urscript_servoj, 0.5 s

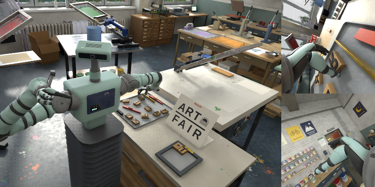R joints 30 82 29 132 66 -83 147, 394 -345 678, 88 48 3, 44 -82 35, 81, tips 13 -10 103, 18 89 104, 3 90 105. L joints -10 86 -121 56 -16 50 -114, -297 654 38, -9 -34 -94, 100 -4 -9, 71, tips 13 3 105, 17 -81 105, 4 -81 105. Torso joints 359. Base. Camera 1043 -560 1083, -65 58 -49, 63 77 9
servoj([0.5311, 1.4351, 0.5115, 2.3043, 1.1460, -1.4473, 2.5700]) # right
rq_move(0) # right
set_thumb([0.013, -0.010, 0.103]) # right
set_index([0.018, 0.089, 0.104]) # right
set_middle([0.003, 0.090, 0.105]) # right
servoj([-0.1778, 1.4925, -2.1047, 0.9808, -0.2852, 0.8693, -1.9930]) # left
rq_move(31) # left
set_thumb([0.013, 0.003, 0.105]) # left
set_index([0.017, -0.081, 0.105]) # left
set_middle([0.004, -0.081, 0.105]) # left
set_torso([0.359])
set_base([0.000, 0.000, 0.0000])

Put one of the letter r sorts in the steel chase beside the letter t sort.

servoj([0.5315, 1.4357, 0.5111, 2.3046, 1.1460, -1.4480, 2.5712]) # right
servoj([-0.1892, 1.4391, -2.0957, 0.9185, -0.2823, 0.8837, -1.9788]) # left
rq_move(76) # left
set_thumb([0.012, -0.003, 0.105]) # left
set_index([0.017, -0.070, 0.105]) # left
set_middle([0.004, -0.074, 0.105]) # left
set_base([0.000, 0.000, -0.0004])
